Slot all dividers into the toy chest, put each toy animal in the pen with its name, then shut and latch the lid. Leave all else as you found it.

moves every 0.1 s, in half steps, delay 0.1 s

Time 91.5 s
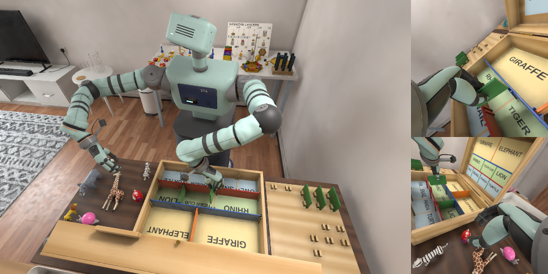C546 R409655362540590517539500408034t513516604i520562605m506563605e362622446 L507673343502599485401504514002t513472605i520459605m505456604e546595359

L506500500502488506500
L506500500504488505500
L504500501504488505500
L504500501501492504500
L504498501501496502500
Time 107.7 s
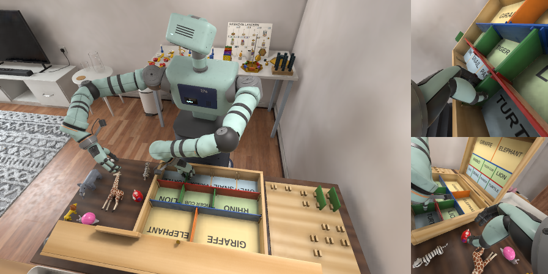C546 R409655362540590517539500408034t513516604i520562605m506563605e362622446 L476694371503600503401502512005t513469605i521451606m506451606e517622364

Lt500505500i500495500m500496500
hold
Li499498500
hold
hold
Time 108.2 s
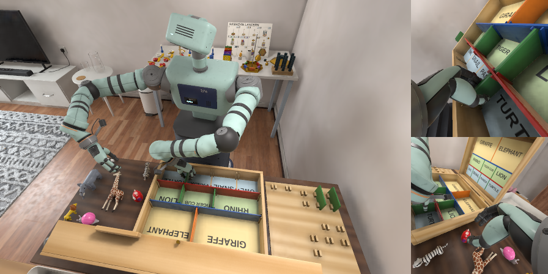C546 R409655362540590517539500408034t513516604i520562605m506563605e362622446 L476694371503600503401502512015t513474605i520447606m506447606e517622364

hold
L502486501
L502464501
L502446501t500505500i500496500m499496500
L502436501t500507500i500493500m499494500
L522436498
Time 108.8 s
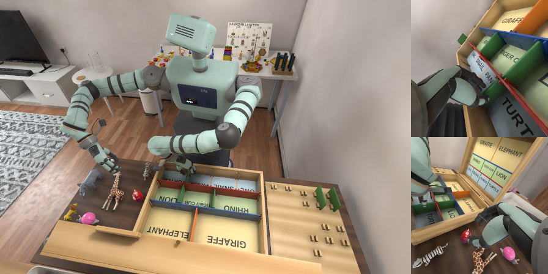C546 R409655362540590517539500408034t513516604i520562605m506563605e362622446 L476685371502600503401502512019t513476605i520445606m506445606e518617363

L554446493e549464484
L580464488499500498500e573476479
L598484485e586486480
L605496483
L607498482499500498500
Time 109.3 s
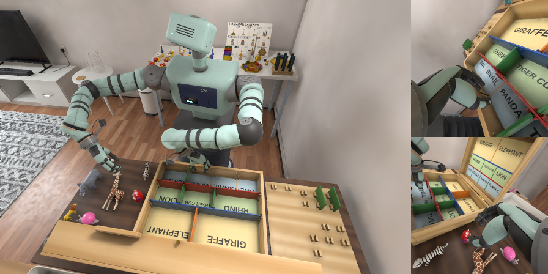C546 R409655362540590517539500408034t513516604i520562605m506563605e362622446 L495675368502600502401502512028t513481605i520440606m505441606e534608359

L607498482
L608500484
L606500484499500498500
L608500484e600488522
L607498482e600488530
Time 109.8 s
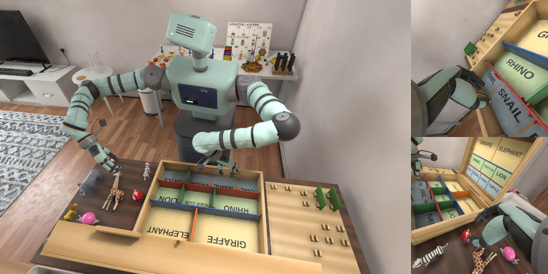C546 R409655362540590517539499408034t513516604i520562605m506563605e362622446 L520675363502600501401502513028t513481605i520440606m505441606e562603359

L607498482
L608498484
L608498484
L608498484498500499500
L605500483
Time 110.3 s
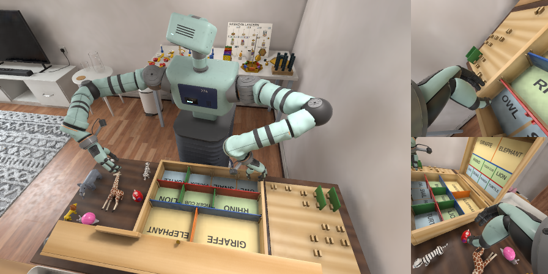C546 R409655362540590517539499408034t513516604i520562605m506563605e362622446 L553675357502600501401502513028t513481605i520440606m505441606e589598371

L605500483
L606498484499502496500
L608498484
L607498482
L608498484498500499500
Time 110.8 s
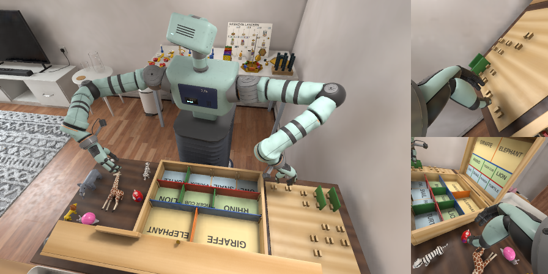C546 R410655362540590517539500408034t513516604i520562605m506563605e362622446 L581676352503600501401503513028t513481605i520440606m505441606e608596391

L608498484
L608498484
L605498483
L599502484
L588512487498502499500
